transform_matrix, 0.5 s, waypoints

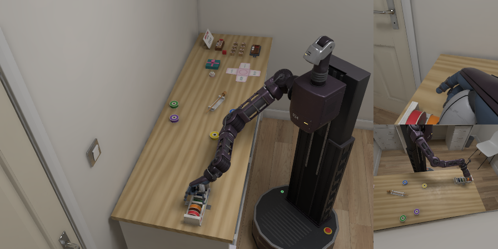R 691 -63 922, 51 42 -75, 64 -77 0, 50, tips 13 -3 105, 12 82 106, 5 37 62, -9 34 55, -18 33 50. Base. Camera 1221 791 2271, -39 -64 -67, -82 57 -7
matrix: 0.579 0.636 0.510 0.691 0.477 -0.772 0.421 -0.063 0.661 0.000 -0.750 0.922; gripper: 0.050; thumb: 0.013 -0.003 0.105; index: 0.012 0.082 0.106; middle: 0.005 0.037 0.062; ring: -0.009 0.034 0.055; little: -0.018 0.033 0.050
base: 0.000 0.000 0.000

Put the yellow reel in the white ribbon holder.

matrix: 0.580 0.636 0.509 0.691 0.477 -0.772 0.420 -0.063 0.660 -0.001 -0.751 0.932; thumb: 0.012 -0.003 0.105; index: 0.012 0.082 0.105; ring: -0.009 0.034 0.056; little: -0.018 0.033 0.049
